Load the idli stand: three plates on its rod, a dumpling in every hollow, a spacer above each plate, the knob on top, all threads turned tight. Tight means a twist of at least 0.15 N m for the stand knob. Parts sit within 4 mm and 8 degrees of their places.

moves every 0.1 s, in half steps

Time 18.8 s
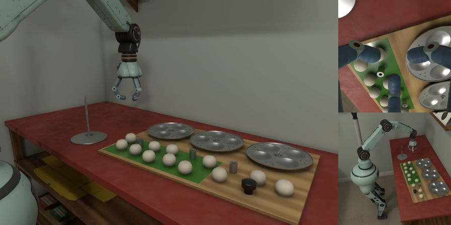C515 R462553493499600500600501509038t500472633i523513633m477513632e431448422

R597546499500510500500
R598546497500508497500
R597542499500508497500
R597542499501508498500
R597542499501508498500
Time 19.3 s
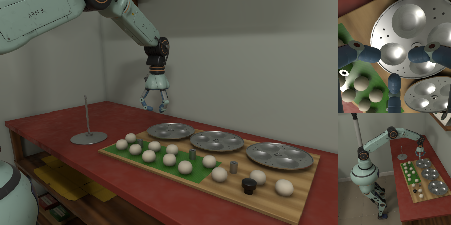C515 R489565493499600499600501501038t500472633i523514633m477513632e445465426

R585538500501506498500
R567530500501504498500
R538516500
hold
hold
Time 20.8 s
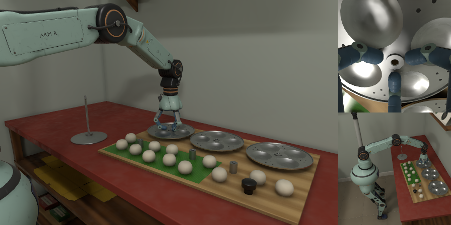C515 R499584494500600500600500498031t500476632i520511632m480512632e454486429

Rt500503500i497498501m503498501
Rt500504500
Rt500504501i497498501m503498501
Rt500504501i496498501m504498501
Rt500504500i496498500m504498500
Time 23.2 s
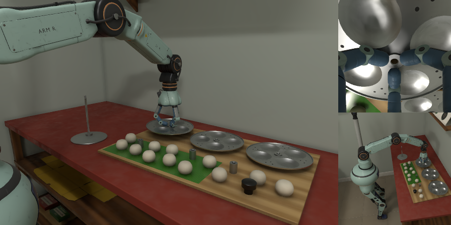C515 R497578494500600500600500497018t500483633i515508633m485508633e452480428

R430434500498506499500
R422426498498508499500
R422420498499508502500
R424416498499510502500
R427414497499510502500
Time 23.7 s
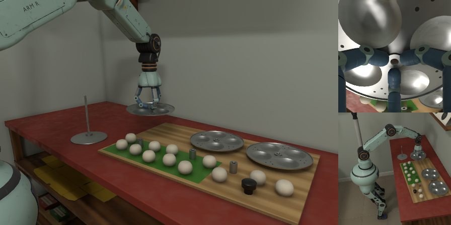C515 R477558493501600500599499490018t500483633i515508633m485508633e440457424

R427412497499508502500
R424414498499508502500
R420422497500508500500
R410440494500508500500
R400458493499510502500
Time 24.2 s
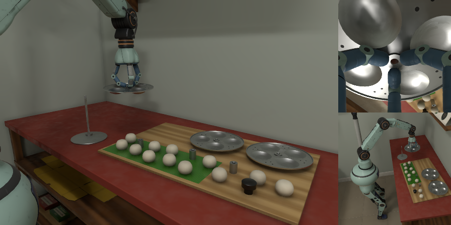C515 R456537491501600500598499482018t500483633i515508633m485508633e427440417

R393478495499510502500
R391494494499508502500
R390504493499508502500
R394512494500508500500
R406518495502508501500
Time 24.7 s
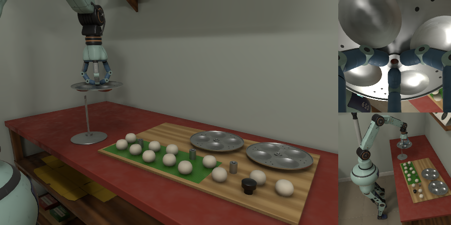C515 R426536489501600500597499474018t500483633i515508633m485508633e414433413

R426518496
R458510497499502502500
hold
hold
hold
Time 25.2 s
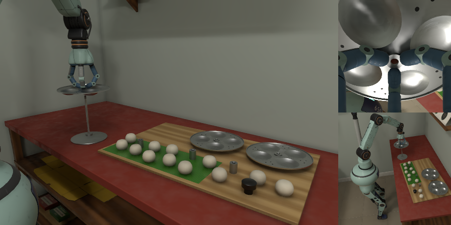C515 R416539488500600499596500472018t500483633i515508633m485508633e410433413

R500508500498500499500
R500516500497500497500
R500520500497500497500
R500518500
R500510500
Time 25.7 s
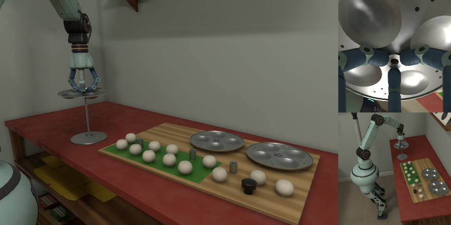C515 R416543488502600498596498472018t500483633i515508633m485508633e410435416

R500502500
hold
hold
R500526500
R500552500
R500564500
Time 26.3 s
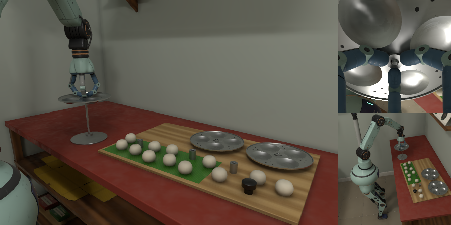C515 R416549488502600497596498472018t500483633i515508633m485508633e410437418

R500564500
R500566500
R500562500t500509493i485494490
R500548500
R500534497t500507495i489495493m511494493
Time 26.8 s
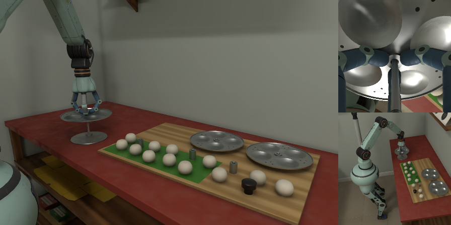C515 R416566488502600497596498471018t500483632i515508633m485508633e411445426

R500516497t500502499i496498498m504498498
Rt500499500i501500500m499500500
Rt500496501i503501500m497501500
Rt500494500i505503500m495503500
R500500500t500495500
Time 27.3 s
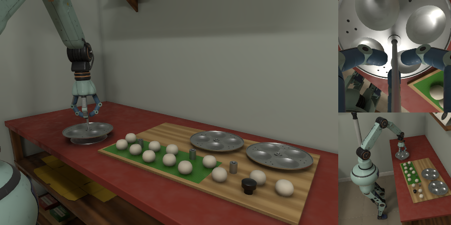C515 R416568488502600498596498471023t500480633i517509633m483509634e411446426

Ri503502499m497502499
Ri501501499m499501499
R500494500t500498500i502501499m498501499
R500466500m499501500
R500434500i501501500
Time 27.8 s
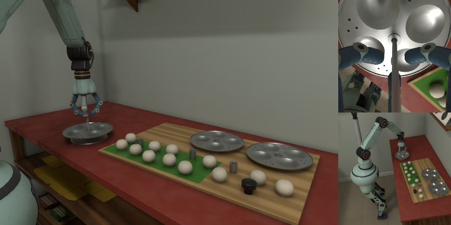C515 R416565488502600498596498472031t500476632i520511633m480512633e411444425

R500414500
R500406500
R500412500
R500426500
R500460500
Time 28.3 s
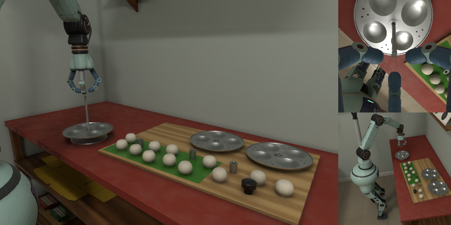C515 R416542488502600498596498472032t500476632i520512633m480512633e410434415

hold
R500500503
hold
R500500500
Rt500493506i506504506m494504506
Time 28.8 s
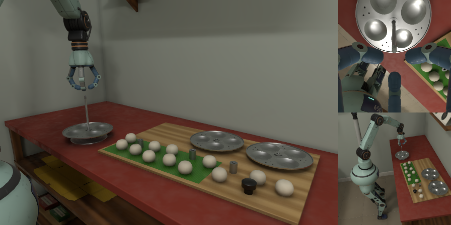C515 R416540488502600498596498472032t500476633i521512633m479512633e410434415

Rt500476514i522513514m478512514
Rt500460515i535520515m465520515
Rt500455509i540523509m460523509
Rt500464501m471517502
Rt500479498i519511498m481511498
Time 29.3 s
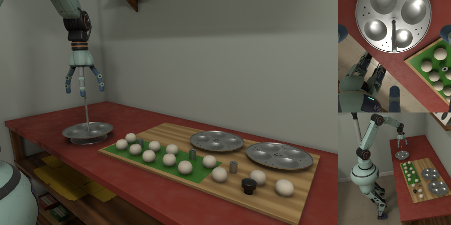C515 R416540488502600498596498472134t500424648i564537648m436537649e410434415

hold
hold
R514508473t500505500i496498499m504498499
R531518446500498500500t500515500i490494500m509495500
R549528434t500513500m509495500
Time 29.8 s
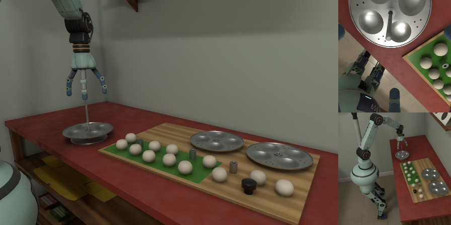C515 R421543481502600498596498472130t500428647i563536647m436537647e411432412

R562536437500498503500t500510499i491495499m509495499
R573544449t500505499i491495499m508495499
R580550462502498501500t500504500i497498500m507496500
R583552477500496500500t500505500i496498500m504498500
R585552487500496500500t500497501i495497501m504498501
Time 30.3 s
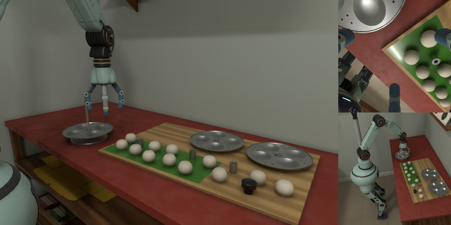C515 R442556470500600498597500475109t500437647i554532647m446531647e421433410

R585554494t500503501i487492500m511494500
R583554496503498500500t500501500i499500500m500500499
R573548495t500508500i494496500m507496500
R558536496t500501499i506504500m495503500
R533520498m496502500
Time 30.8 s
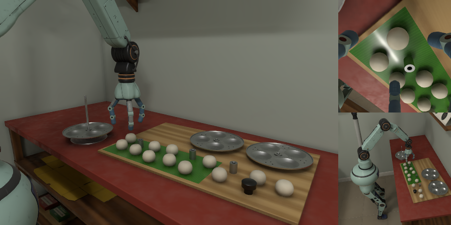C515 R461568470499600500597501476099t500440647i549528647m451528647e434443416

hold
hold
hold
R500504500t500508500i496497500m505497500
R499508502500498500500t500515500i491494500m510494500
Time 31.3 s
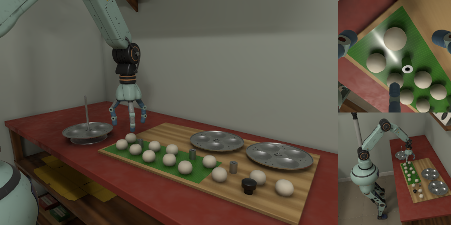C515 R462569470500600500597500476101t500442647i551530647m449529647e434444416

R499510502t500513500i491494500m510494500
R500510503i490494500m510494500
R500512503i490494500m510494500
R499512502t500502500i490494500m510494500
R499514502t500511500i490494500m510494500
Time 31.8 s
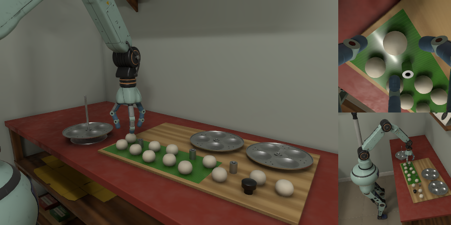C515 R461572470500600500597500477070t500453647i536521647m464520647e435445418

R499514502t500512500i495497500m505497500
R499512502t500507500i498499500m501500500
R500512500t500502499i493496498m507496498
R500514500t500501500i498499500m501500500
R500514500t500504500i495497499m505497499
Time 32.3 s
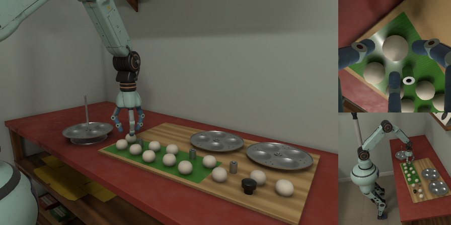C515 R461576470500600500597500477054t500463646i529517646m471517646e436448419

R500512500t500508499i493496498m507496498
R500512500t500501500i501501500m499500500
R500510500
R500508500
R500506500
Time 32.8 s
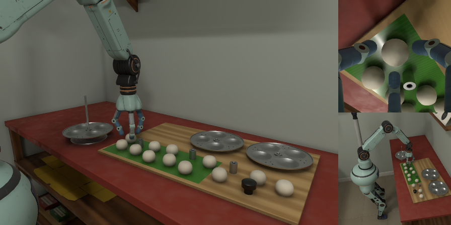C515 R461579471500600500597500477053t500465646i530517646m470517646e436449420

R500506500500498500500
R500506500
R500508500
R500508500
R500506500
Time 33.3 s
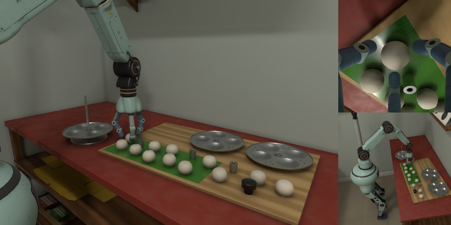C515 R461581470500600500597500478053t500465646i530517646m470517646e437451421

R500504500t500503499i495497499m504498499
R500506500t500503500i497499500m502499500
Ri496498499m504498499
Ri500500501m500500501
Rt500502500i496498500m503498500
Rt500504500i497498501m502499501
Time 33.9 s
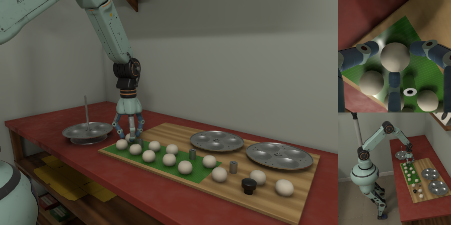C515 R461582471500600500597500478047t500468646i527516646m473515646e437451422

Rt500504500i496498500m504498500
Rt500504500i496498500m504498500
Rt500504500i496497500m504498500
Rt500504500i496497500m504498500
Rt500504500i501500500m499500500
Rt500501500i496498499m503498499
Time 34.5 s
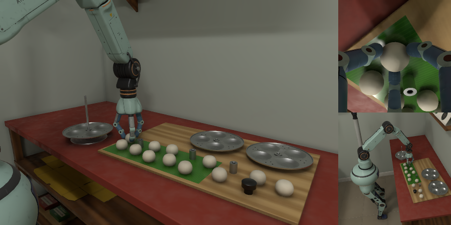C515 R461582471500600500597500478036t500474647i523513647m477513647e437451422

Rt500504498i492496496m508496497
Rt500507497i487493495m512493495
R499496502t500508497i488493495
R491476508
R482456519500502500500m511495496
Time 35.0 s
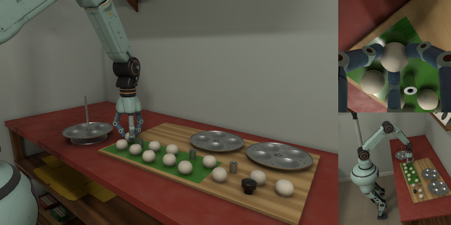C515 R460580471500600500597500478034t500475646i521512646m478512646e436450421

R461446538i489495496
R442446559500502500500
R433456569500504500500
R426470571t500504498i493497497m508497497
R422486568500502500500
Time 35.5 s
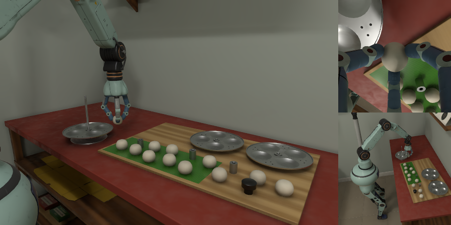C515 R445567486500600500597500475033t500476646i521512646m478512646e426447424

R415496563500502500500
R421500549
R434498534502502501500
R463498517
R488500506
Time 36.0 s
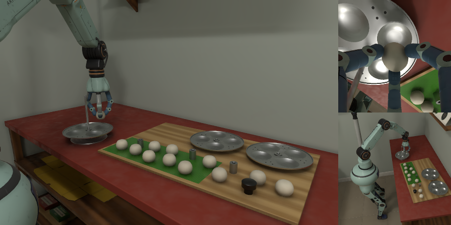C515 R426566497500600500596500473032t500476646i520511646m478512646e416450429

R500500500500500500500
hold
hold
R502528501
R502554501502502501500
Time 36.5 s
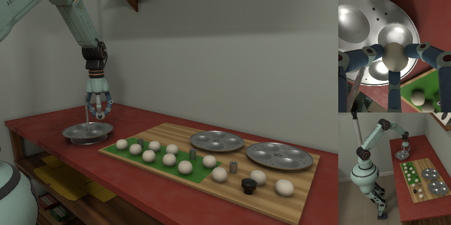C515 R426568497500600500596500473032t500476645i520512646m478512646e416452430

R502556501
R500542500t500503499i495498498m505498498
R500522500500500500500t500501500i498499500m502499500
Rt500499500i501501500m499501500
Rt500497500i503502500m497502500
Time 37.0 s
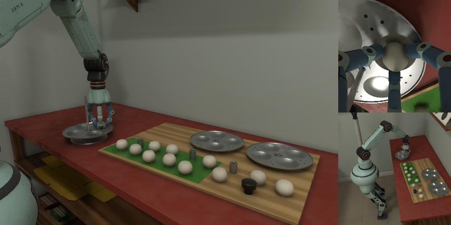C515 R426578497500600500596500472034t500475646i521512646m478513646e417457433

Rt500495500i504502500m496503500
hold
Ri504502500
Rt500498500i503502500m498501500
R500496500t500495500i505503500m496502500
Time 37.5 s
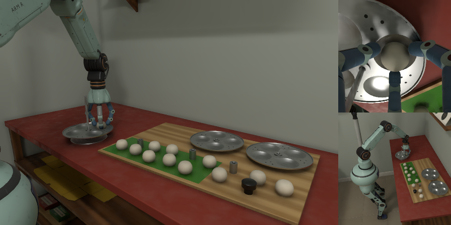C515 R426578497500600500596500472044t500470646i526515646m474515646e417457433

R503474500
R509452495i503502500
R533444478500502500500m498501500
R558450460t500499501
R571464442500504500500
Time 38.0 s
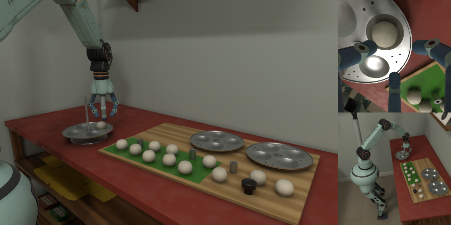C515 R433567493500600501596500472053t500466646i530517646m470517646e420449427

R571478426
R561494413498504499500
R550508404497504500500
R542518400497504500500
R536520403500504500500
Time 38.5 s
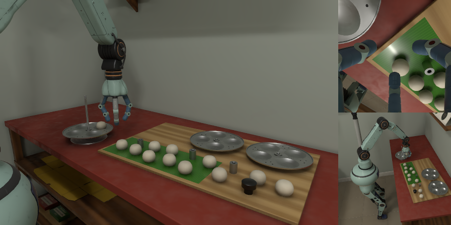C515 R450566470499600500595501468054t500465647i530517646m470518646e428439415

R532516413500504500500
R527510429
R516504461
R504502488
hold
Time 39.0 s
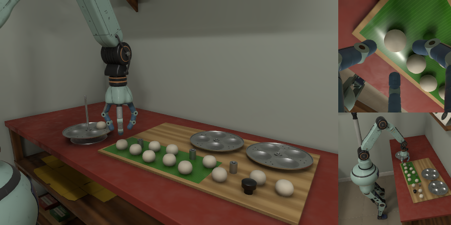C515 R456569455499600501594501466054t500465647i530517646m470518646e432436409

hold
R502520501498500499500
R502540501
R502548501
R500544500t500501500
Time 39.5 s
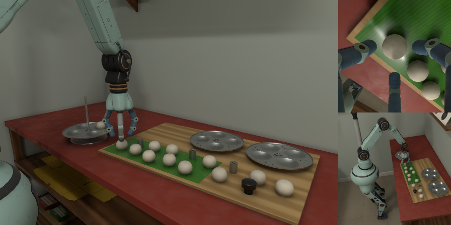C515 R456576455500600499594500466054t500465647i530517646m470518646e434440413

R500536500t500504499i495497499m504497499
R500526500t500503500i498499500m503498500
R500514500t500504499i496498499m504498499
R500504500t500499500i501500500m499501500
Rt500499500i500500501m500500501
Rt500504501i497498501m503499501
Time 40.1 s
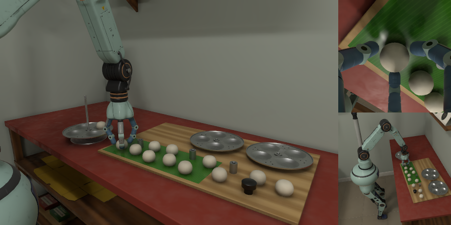C515 R456582455500600500594500466048t500468646i527516646m472516646e436444416

Rt500504501m503498501
Rt500505500i495498500m504498500
Rt500506500i495497500m505497500
Rt500506500i495497500
Rt500506500i495497500m505497500
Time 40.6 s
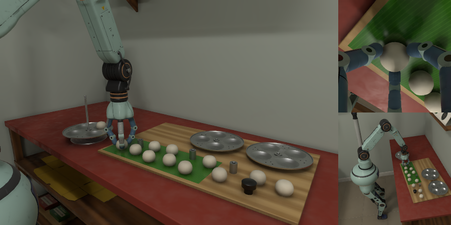C515 R456582455500600500594500466036t500474647i522513647m477514647e436444416

Rt500503498i497498498m503498498
Rt500506497i493496496m508495496
Rt500509495i488493494m512493494
hold
R499496502
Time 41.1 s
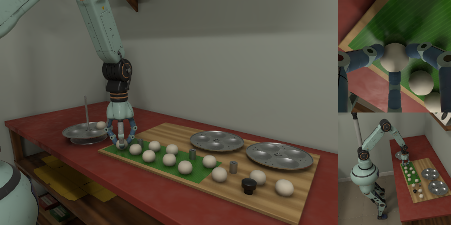C515 R456582455500600500594500466033t500476646i521512646m478513646e436444416

R497480513500502500500t500508497
R493462528500504500500m510494496
R484454554500506500500t500505499i493495497m507497498
R475454578500510500500
R469460591500512500500
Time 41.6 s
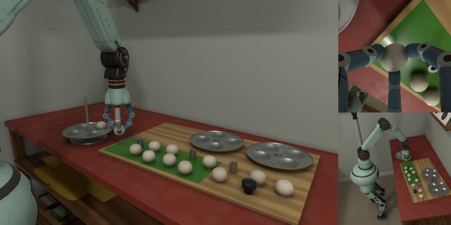C515 R451571469500600500592500461032t500476646i521512646m479512646e431442416

R464466595500510500500t500505498
R460472594500510500500
R457476594500512500500
R450482593500512500500
R447486591500510500500
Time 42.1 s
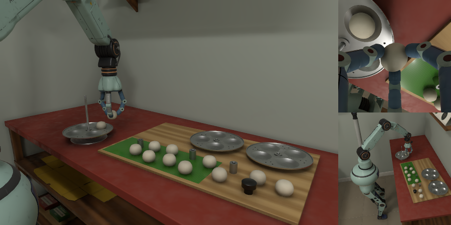C515 R439564494500600499587499451032t500477646i521512646m479512646e423449426

R439490587502510501500
R433496579503512500500
R423504563503512500500t500505498i492496497
R415510544502510501500
R420512507500508500500i492497497
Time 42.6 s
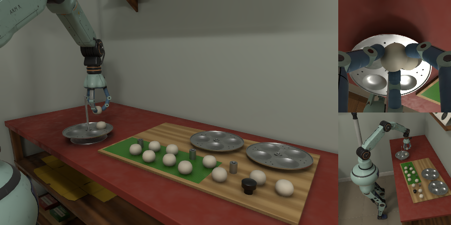C515 R418565510500600499582499443032t500477646i521512646m479512646e413459435

R429512470500508500500
R442508448502508501500i492496497
R460504444502506501500
R479502465500504500500t500505498i491495496m508496497
R494500488i492495496m507497497
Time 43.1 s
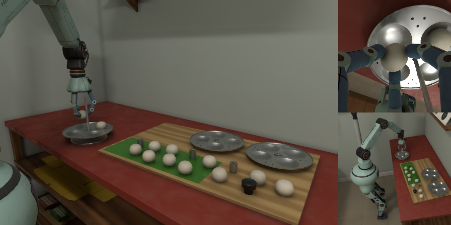C515 R407566499500600500579500438032t500477646i521512646m479512646e407451431

Rt500504499i493496497
hold
R502504501
R500528500
R500550500
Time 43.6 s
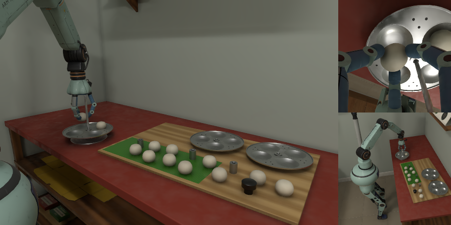C515 R407570499500600499579499438032t500477646i521512646m479512646e407452432

R500552500502498501500
R500540500t500504498i494497498m505498498
R500520500t500501500i498499500m502499500
R500506500t500499500i501501500m499501500
Rt500497500i503501500m497502500
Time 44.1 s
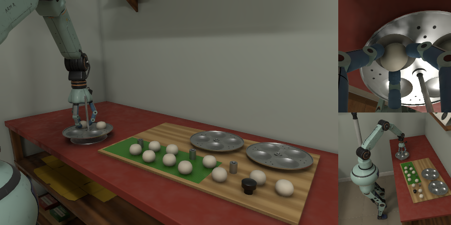C515 R407578499500600500579500439034t500475647i522513647m478513646e407457435

Rt500495500i504502500m496502500
Rt500493500i506503500m494503500
Ri504503500m496502500
hold
R500496500t500496500i503502500m497502500
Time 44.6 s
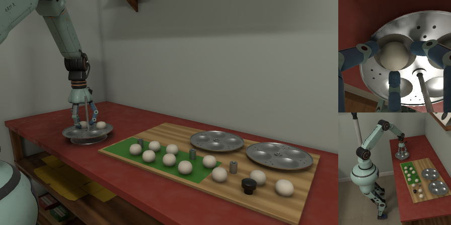C515 R407577499500600500579500439047t500468647i527516646m473516646e407457435

R503474497i503502500
R506450489
R522440464500494500500
R536442437500488500500
R544450417498484499500
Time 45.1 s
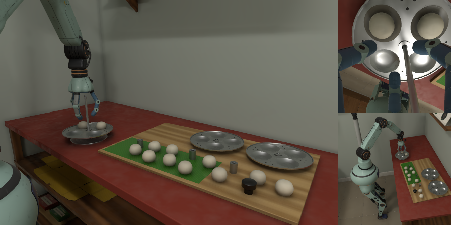C515 R413564490500600501583501444053t500465647i530518646m470517646e409445426

R547460407497484500500
R550476404497484500500
R554494402500484500500
R562510408500484500500
R570518415497484500500
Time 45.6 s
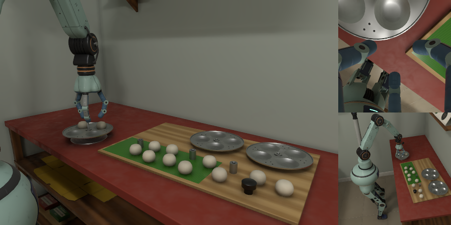C515 R429561464500600501590501457053t500465647i530518646m470517646e416432410

R577522421497484500500
R584522429498484499500
R588520433498482499500
R592518438498482499500
R595514441498484499500
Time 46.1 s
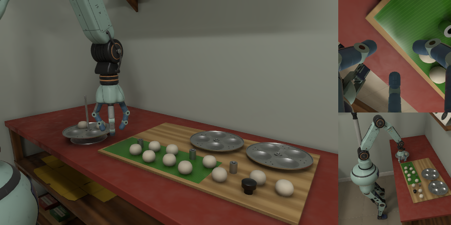C515 R453567446499600500596501472053t500465647i530518646m470517646e429431404

R596510442498484499500
R597508445498484499500
R594506448498484499500
R585504453500488500500
R570502462501490498500
